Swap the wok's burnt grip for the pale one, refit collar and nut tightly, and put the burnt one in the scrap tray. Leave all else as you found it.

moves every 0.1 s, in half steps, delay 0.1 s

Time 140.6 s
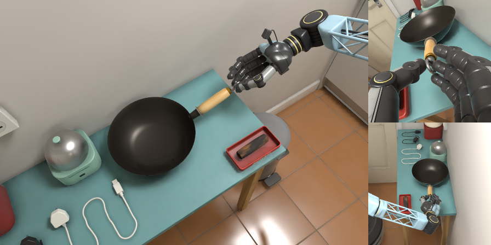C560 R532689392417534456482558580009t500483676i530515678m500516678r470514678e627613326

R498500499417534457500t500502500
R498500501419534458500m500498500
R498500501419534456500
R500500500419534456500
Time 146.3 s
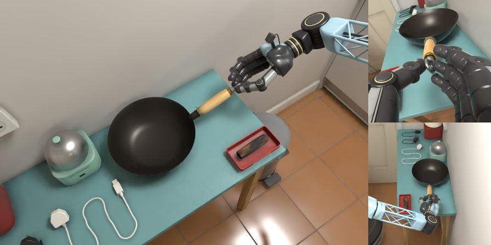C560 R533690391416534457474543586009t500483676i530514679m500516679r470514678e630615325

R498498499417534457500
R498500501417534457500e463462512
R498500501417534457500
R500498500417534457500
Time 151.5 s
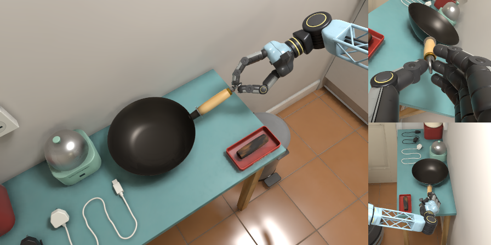C560 R533690391416534458447465577006t500485675i530515677m500514678r470515677e637628322

R498500499417534457500t500501500i500499500m500499500r500499500
R500498500415534457500t500503499i500498500m500498500r500498500
R500498500417534457500i500498499r500498499
R498498499417534457500
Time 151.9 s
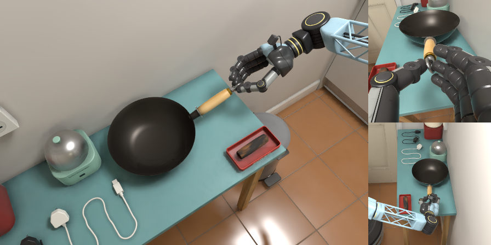C560 R533690391416534457467531589005t500485675i530514678m500514678r470514678e631616324

R498498499415536457500t500502500e468456511
R498500501415536457500t500501500i500501500
R500500500417534457500t500500501r500501501
R498500499417534457500i500501501m500499500
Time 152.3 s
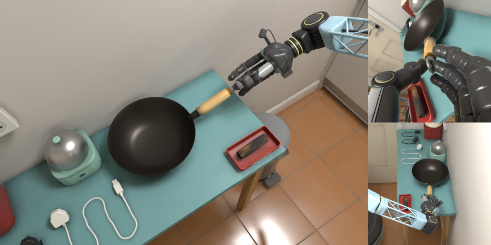C560 R533690391416534458501578562004t500486675i530513677m500514678r470513677e626609326

R498500499419534458500t500499500
R500500500419534458500i500501501m500500499r500501500
R498500499418532460500e462474510
R498500499418532460500m500501500
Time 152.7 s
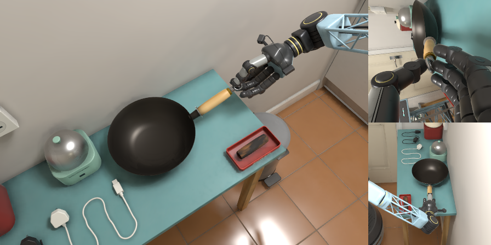C560 R532690391416534457540592496006t500484675i530515678m500514678r470514678e615600329

R500500500421534458500
R498500499421534458500t500501500
R498500499420532460500t500502500i500499500m500499500r500499500
R499502502422532461500e464488510
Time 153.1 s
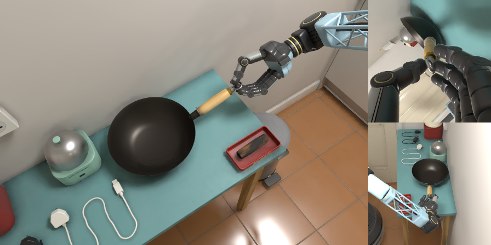C560 R533690391416534458554564445007t500484675i530515678m500515678r470515678e609596330

R498500499422532459500t500502499
R499500498422532461500
R498502499437526467500t500501500
R500500500469512485500t500500501m500499500
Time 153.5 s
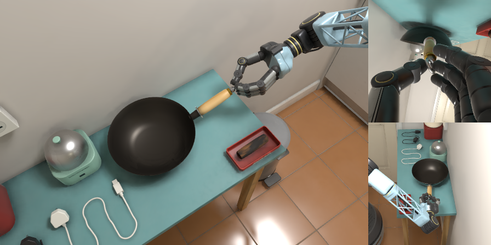C560 R532690392416535458546502411006t500485675i530514678m500515678r470514678e599592332

R501498498504498501500t500499500i500501500m500501500r500501500
R501500498529488515500t500498500
R501500498549480525500i500502500m500502500r500502500
R500500500565472534500t500497500i500503500m500502500r500503500
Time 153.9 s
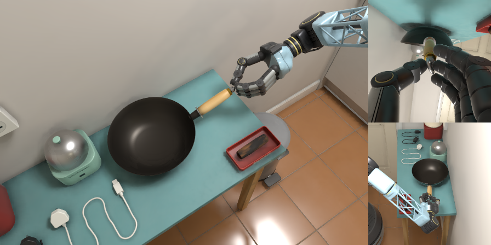C560 R532690391416535457549513414008t500484676i530514678m500516678r470514678e600592332

R500500500574468538500t500494500i500506500m500505500r500506500e540520493
R500500500578468539500t500491500i500508500m500508500r500509500
R502500501578468541500t500489500i500510500m500511500r500511500
R502498501579468542500t500488500i500511500m500511500r500512500
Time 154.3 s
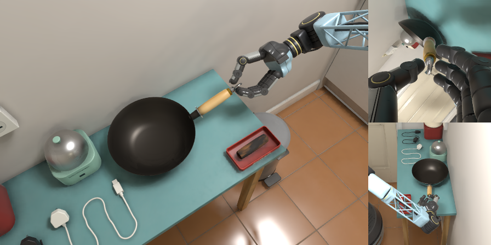C560 R532690391417535457553572455023t500476676i530522678m500523678r470523678e609597330

R500500500579468542500r500508500
R501500498581466542500m500504500
R502500501582466540500e545530488
R499498502582466540500
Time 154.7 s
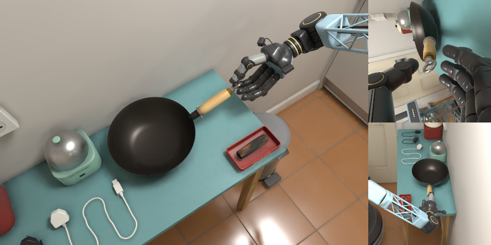C560 R532690391417535457531594517039t500468676i530530678m500530678r470531678e618602329

R502498501581466542500
R500500500581466542500
R500500500581468542500
R501500498581466542500t500501500i500499500m500498500r500499500
